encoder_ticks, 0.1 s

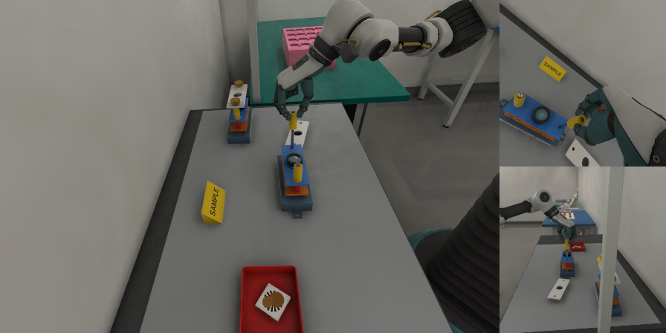R joints 16 38 86 17 -72 35, 496 -531 190, -1 0 -100, 80 -60 -1, 12, tips 15 32 124, 24 59 125, 6 59 125, -10 43 56, -22 42 51. Torso joints 425. Base. Camera 899 -117 538, -40 -63 -67, -81 59 -7
2233,2484,3021,2239,1229,2448,12,15,32,124,24,59,125,6,59,125,-10,43,56,-22,42,51,425,0,0,2048

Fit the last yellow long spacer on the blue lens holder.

2232,2479,3015,2235,1236,2446,0,15,42,122,23,55,124,6,53,122,-11,43,56,-21,41,51,425,0,0,2048
